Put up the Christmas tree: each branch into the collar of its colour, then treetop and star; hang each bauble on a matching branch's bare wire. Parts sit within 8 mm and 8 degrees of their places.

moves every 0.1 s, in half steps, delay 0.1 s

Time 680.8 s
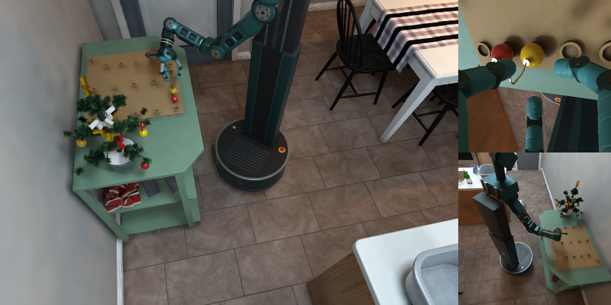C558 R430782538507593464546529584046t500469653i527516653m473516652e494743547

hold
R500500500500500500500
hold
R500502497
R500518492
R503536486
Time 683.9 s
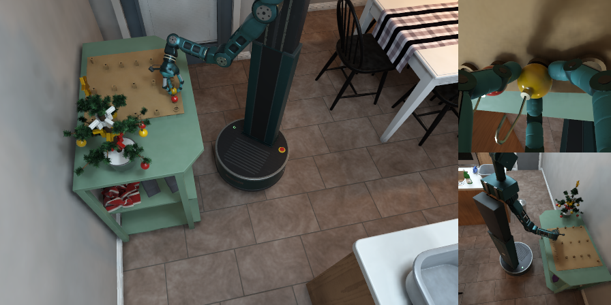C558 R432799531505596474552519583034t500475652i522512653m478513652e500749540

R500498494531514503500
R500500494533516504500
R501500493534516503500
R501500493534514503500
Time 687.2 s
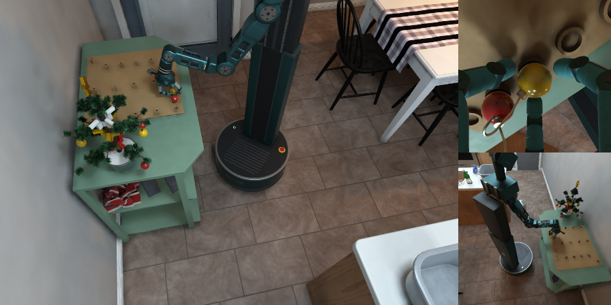C558 R431799530518597514580477555045t500469653i527515653m473515653e501751527

R497500506469506489500
R497500506468506490500
R500500506468508490500
R500502506469508489500
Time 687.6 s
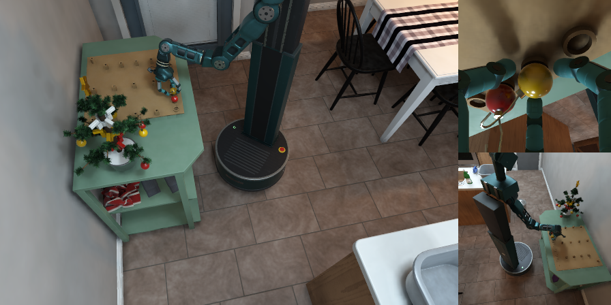C558 R431799530526596489581484556045t500469653i527515653m473515653e496747534

R500502506470506490500
R497500506473504493500
R499500504480504494500
R499500501487504496500
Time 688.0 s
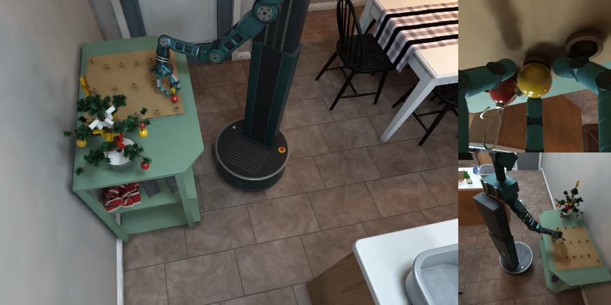C558 R431799531532589468583490555045t500469653i527515653m473515653e491743540

R500500500
hold
hold
Rt500503500i497498500m503499500
Rt500505500i495497500m504497500
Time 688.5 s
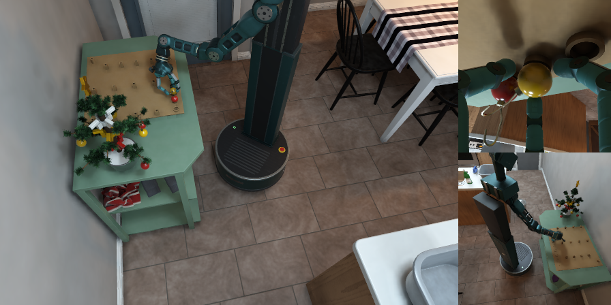C558 R431799531533588464583491554045t500469653i527515653m473515653e490742542

Rt500505500
Rt500505500i495497500m505497500
Rt500505500i497499500m505497500
Rt500502499i497498498m503499499
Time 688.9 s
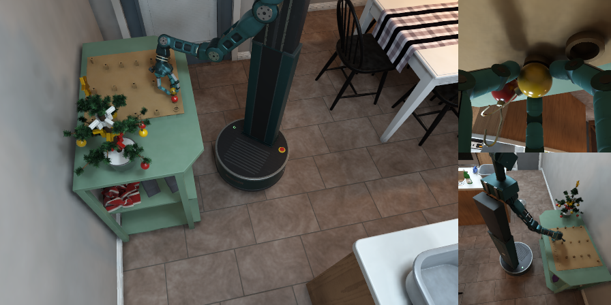C558 R431799531533588464583491554036t500474653i523513653m477513653e490742542

Rt500505498i492496497m506496497
Rt500508496i488493494m511494494
R500498500t500509496m512493494
R500488500i488493495m511494495
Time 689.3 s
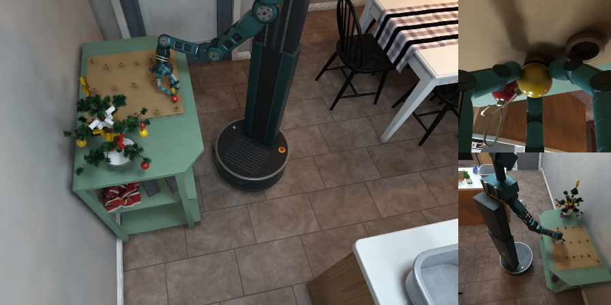C558 R431799531533588464583491554033t500475652i522513653m478513652e490742542

R500474500
R500464500
R501458499
R500458500
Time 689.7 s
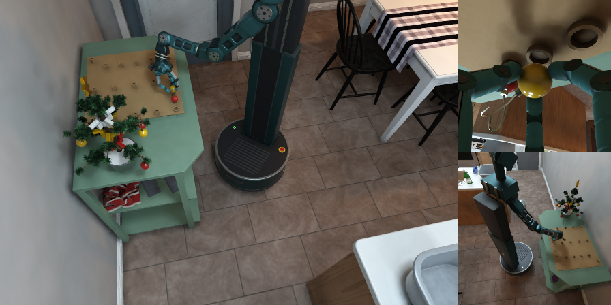C558 R431794531533588464583491554033t500476652i522512652m478513652e490742542

R500464500499498499500
R500478500
R500492500
hold
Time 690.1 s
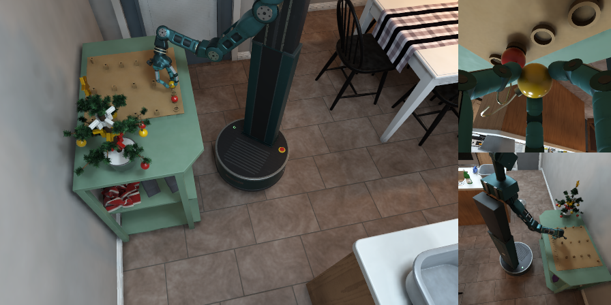C558 R431787531533587464583491555033t500476652i522512652m478513652e490742542

hold
R494488497507492507500
R489474491517482514500
R485466484525468520500
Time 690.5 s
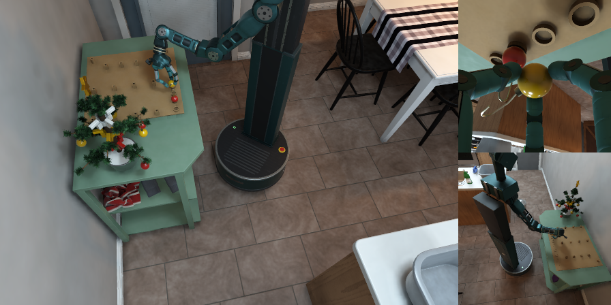C558 R430785530531590469581492558033t500476652i522512652m478513652e489742541

R486464477532458524500
R489462469537454526500
R495464460537454526500
R502466451537454526500
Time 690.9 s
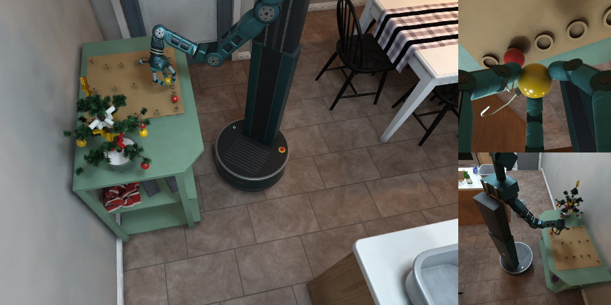C558 R427777526519598501561488578033t500476652i522512652m478513652e488742534

R509468441539454526500
R516470431539454526500
R524474425539456526500
R533478425539454526500
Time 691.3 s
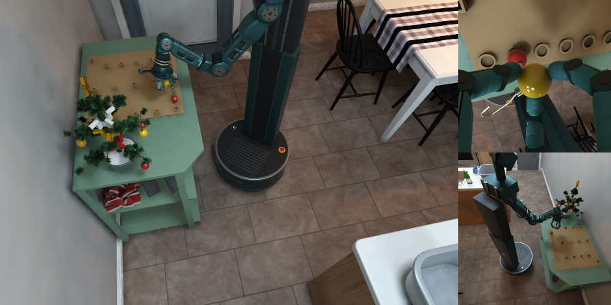C558 R429770513493594532535472589033t500476652i522512652m478513652e493746521

R539480428537452526500
R540480435535452524500
R538482442535450521500
R537482446532448519500
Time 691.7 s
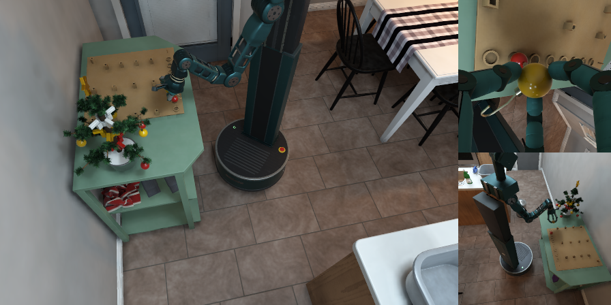C558 R436765498460578548510451587033t500476652i522512652m478513652e505751510

R536480448534446517500
R533480451534446517500
R533480453534448517500
R534478455535448516500
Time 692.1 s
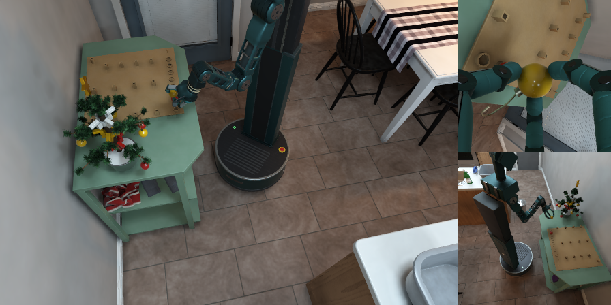C558 R443760487431558544485430570033t500476652i522512652m478513652e517755507

R534476455535448516500
R536476456538448516500
R537478458538448516500
R538478456538450516500
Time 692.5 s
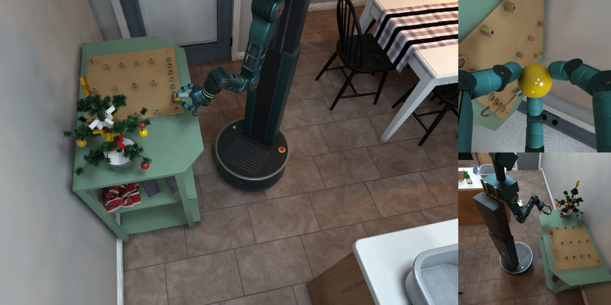C558 R450754477411538526473412539033t500476652i522512652m478513652e527758509

R538476459541452516500
R540476461542452517500
R541476462544452516500
R543476463545454517500
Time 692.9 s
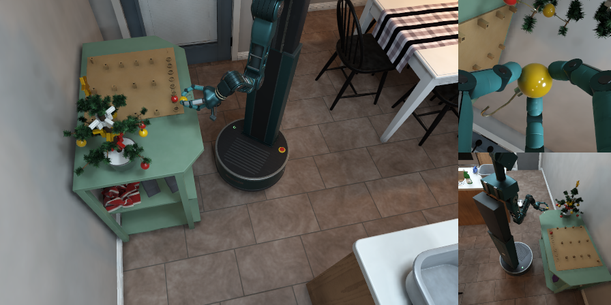C558 R459749467403523500477403500033t500476652i522512652m478513652e534759513

R544476465544456519500
R545476466545458520500
R547478465547458519500
R550478465548458520500
